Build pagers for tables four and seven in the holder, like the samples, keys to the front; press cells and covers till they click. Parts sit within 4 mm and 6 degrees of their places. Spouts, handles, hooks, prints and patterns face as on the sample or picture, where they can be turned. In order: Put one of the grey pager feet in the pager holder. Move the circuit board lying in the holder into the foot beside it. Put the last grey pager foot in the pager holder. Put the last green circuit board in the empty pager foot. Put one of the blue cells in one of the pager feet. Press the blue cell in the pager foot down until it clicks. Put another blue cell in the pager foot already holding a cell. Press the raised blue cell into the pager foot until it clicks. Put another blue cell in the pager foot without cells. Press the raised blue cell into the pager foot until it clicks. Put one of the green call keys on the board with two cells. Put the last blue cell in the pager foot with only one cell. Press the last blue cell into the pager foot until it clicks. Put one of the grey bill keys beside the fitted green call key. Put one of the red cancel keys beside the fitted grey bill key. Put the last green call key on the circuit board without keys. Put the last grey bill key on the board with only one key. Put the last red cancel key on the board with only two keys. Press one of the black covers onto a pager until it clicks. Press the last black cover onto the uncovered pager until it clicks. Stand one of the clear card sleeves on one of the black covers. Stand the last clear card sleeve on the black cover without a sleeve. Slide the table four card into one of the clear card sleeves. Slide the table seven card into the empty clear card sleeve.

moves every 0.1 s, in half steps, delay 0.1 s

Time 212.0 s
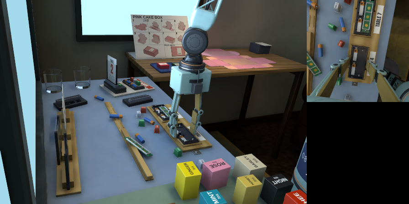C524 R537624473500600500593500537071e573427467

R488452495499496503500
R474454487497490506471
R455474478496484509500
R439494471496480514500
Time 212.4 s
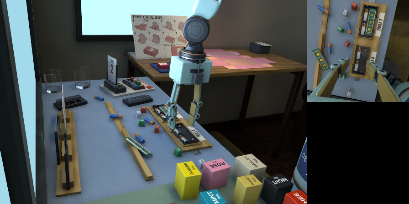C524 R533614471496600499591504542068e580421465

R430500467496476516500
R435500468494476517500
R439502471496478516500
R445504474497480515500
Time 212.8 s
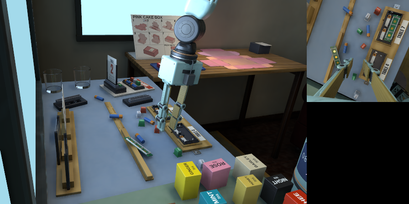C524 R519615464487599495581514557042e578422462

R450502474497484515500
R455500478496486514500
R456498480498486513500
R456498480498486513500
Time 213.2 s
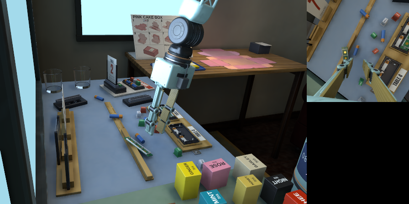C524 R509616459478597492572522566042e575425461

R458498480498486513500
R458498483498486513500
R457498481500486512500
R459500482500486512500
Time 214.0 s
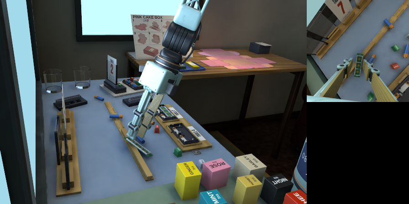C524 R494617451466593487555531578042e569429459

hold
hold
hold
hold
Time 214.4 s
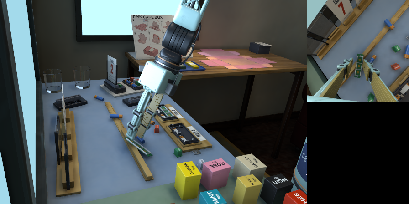C524 R494616451466593486554532578042e569429459

R500510500
R500520500
R498526501
R500522500
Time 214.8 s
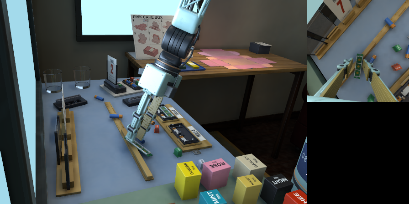C524 R494619451466593486554531578042e567431459

R500518500
R500514500
hold
hold
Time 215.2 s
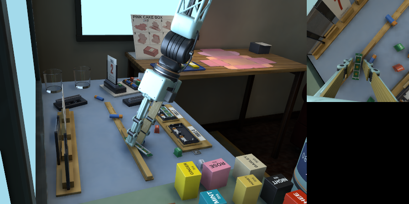C524 R494623451466593486554532578042e564434459

hold
R499500498502500499484
hold
R500500500500500500500
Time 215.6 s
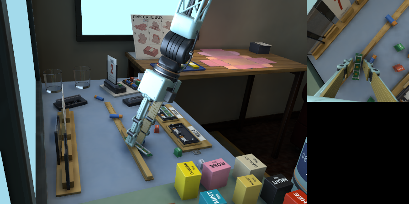C524 R493623451466593487554531578041e564434459

hold
R500502500500500500497
hold
hold
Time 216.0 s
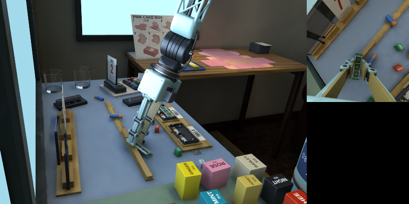C524 R494623451466593487554531578027e564434459

hold
R500494500
R500484500
R501472502
R505468504
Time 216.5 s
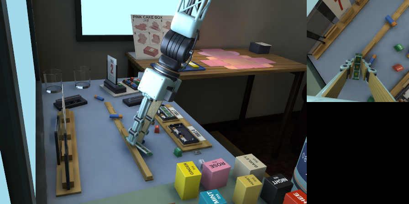C524 R494622451466593487554531578027e565433459

R518478511500506496500
R529492518499510491500
R536500523498512489500
R543502526498514489500
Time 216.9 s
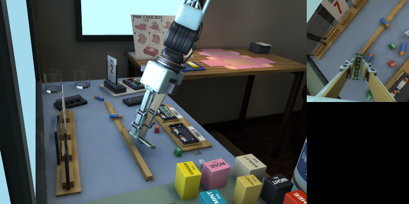C524 R497617454468594488558529576027e570428459

R546502527500514488500
R545504525502514487500
R546506527502516487500
R547508528501516486500
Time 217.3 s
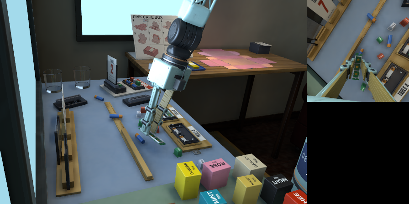C524 R506616459475596490568525569027e573426462

R549508529501516486500
R555508531501516486500
R558506531503518485500
R560508535504520484500
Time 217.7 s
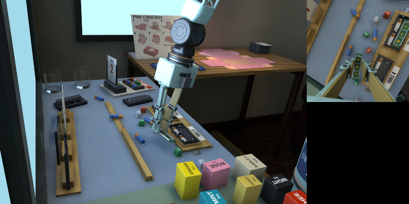C524 R516617466483598493578518560027e575425465

R564508539504522484500
R568506541504524484500
R564506539506522483500
R549506529505518485500
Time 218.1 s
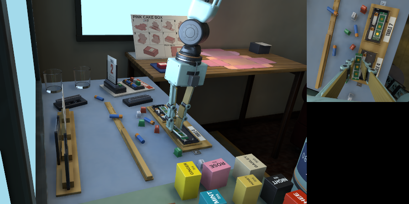C524 R530618474492600497588508546027e578423469

R534504519505512488500
R518502511
R505502504502502496500
hold
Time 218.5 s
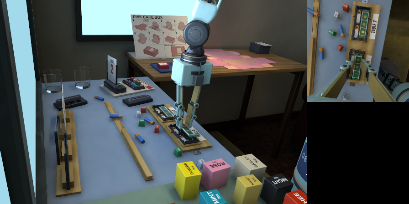C524 R538619479499600500593501538027e578424471

hold
hold
R500504500
R499508498
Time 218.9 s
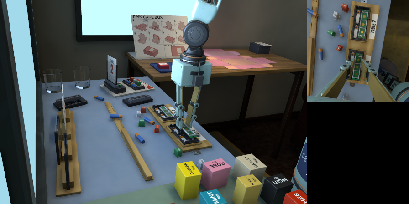C524 R538619479500600500593500537027e578424471

R499508498
R500508500
R500508500
R500508500
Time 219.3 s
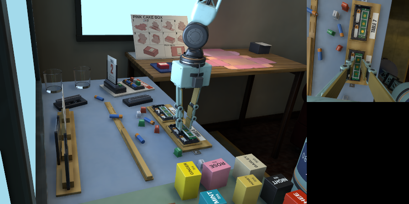C524 R538621479500600500593500537027e576425471

hold
hold
hold
R500500500500502500507
hold
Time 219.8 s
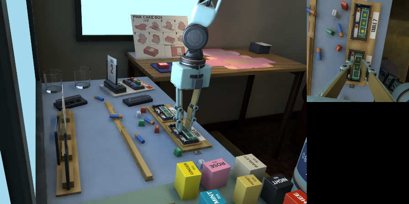C524 R538622479500600500593500537027e575426471

hold
hold
hold
hold
R500498500
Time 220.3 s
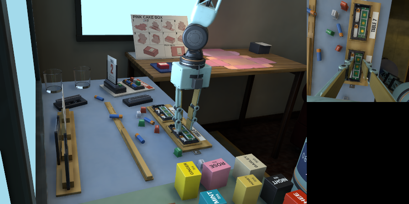C524 R538622479500600500593500537034e575426471

R500494500
R496490498500498500491
R491486496
R471486489500498500500
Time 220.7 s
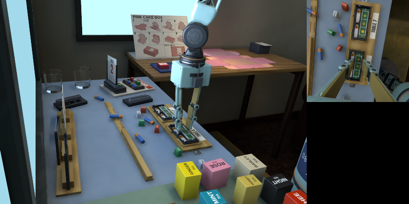C524 R537620479500600500593500537034e576425470

R440492480500494500500
R410500469499490498500
R390506462500490500500
R385506461499490503500
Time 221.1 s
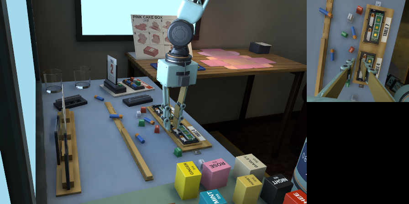C524 R522619474501600500591499542025e573427466

R386506460499488503500
R402506467499490503500
R429508474498494504500
R460506486499496505500
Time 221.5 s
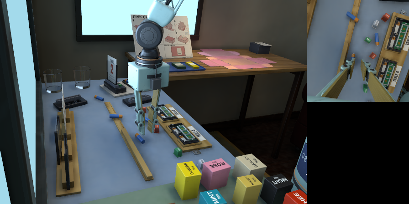C524 R500620466503600501587497549025e563436460

R483504494
R496502498
hold
hold
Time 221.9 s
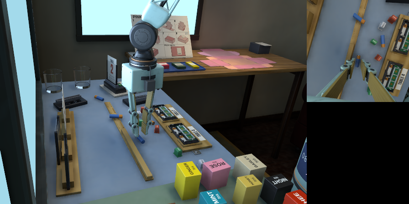C524 R496621464501600501587499550025e560438459

R500500500
hold
hold
R500510500
R500518500
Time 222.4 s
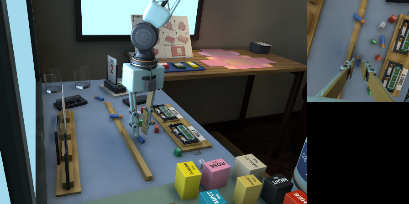C524 R496621464500600500587500550025e560438459

R500522500
R500520500
R500518500
R500512500
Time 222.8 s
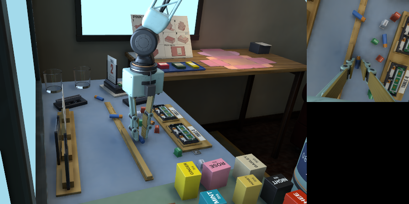C524 R496626464500600500587500550025e558440459

R500504500
hold
hold
R500500500500500500488
hold
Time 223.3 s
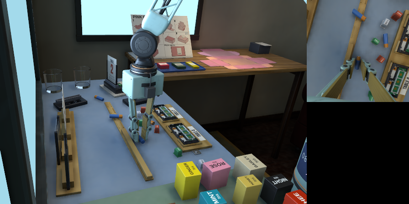C524 R496627464500600500587500550025e557441459

hold
hold
R500500500500500500497
hold
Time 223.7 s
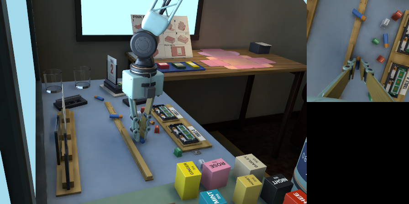C524 R496627464500600500587500550014e557441459

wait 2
R500486500
R503468501
R518452499500502500500
R541448499500504500500
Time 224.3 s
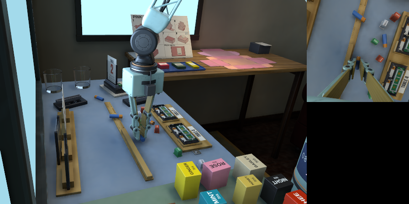C524 R496624464500600500587500550014e559439459

R576464500500508500500
R607488500499510498500
R624504502499512498500
R626506501499514498500
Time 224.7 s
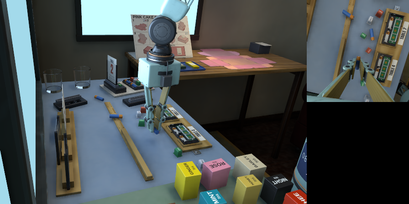C524 R512616464499600500589501545014e570429459

R605506501500512496500
R574508501
R539508500500504496500
R516506500500502496500
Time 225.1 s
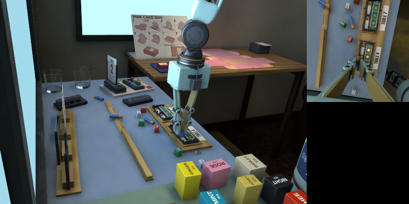C524 R534618465498600500592502538014e577423460

hold
hold
hold
hold
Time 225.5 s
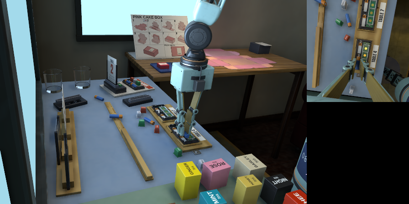C524 R537618465500600500593500537014e577423460

R499506498
R499512498
R499512498
R500508500
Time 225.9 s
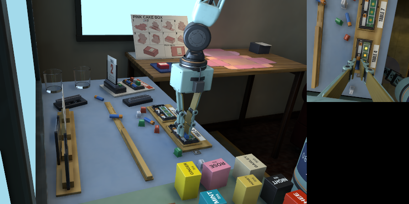C524 R536619464500600500593500537014e576424460

R500508500
R500508500
hold
hold
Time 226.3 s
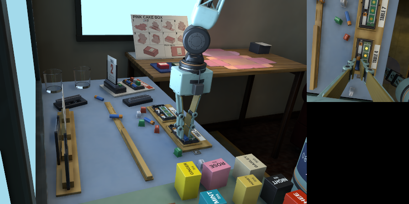C524 R536622464500600500593500537014e574425460

hold
R500500500500500500506
hold
hold
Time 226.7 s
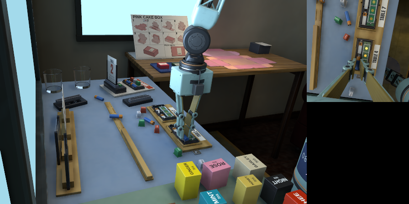C524 R536622464500600500593500537017e574425460

hold
R500494500
R500484500
R500480500500500500487
